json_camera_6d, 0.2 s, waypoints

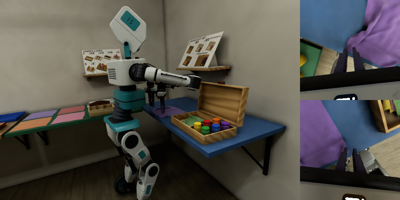R 103 93 1222, 7 97 22, -25 23 -94, 18. L 18 47 1434, 7 97 23, 81 8 -58, 18. Base. Camera 1234, -8 -97 -23
{"right": {"position": [0.103, 0.093, 1.222], "rotation": [0.965, -0.014, -0.260, -0.250, 0.234, -0.940], "gripper": 0.018}, "left": {"position": [0.018, 0.047, 1.434], "rotation": [0.578, -0.225, 0.785, 0.813, 0.079, -0.576], "gripper": 0.018}, "base": [0.000, 0.000, 0.000]}

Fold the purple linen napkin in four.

{"right": {"position": [0.111, 0.084, 1.225], "rotation": [0.935, 0.011, -0.354, -0.346, 0.234, -0.908], "gripper": 0.018}, "left": {"position": [0.024, 0.039, 1.438], "rotation": [0.492, -0.235, 0.838, 0.868, 0.056, -0.494], "gripper": 0.018}, "base": [0.000, 0.000, 0.000]}
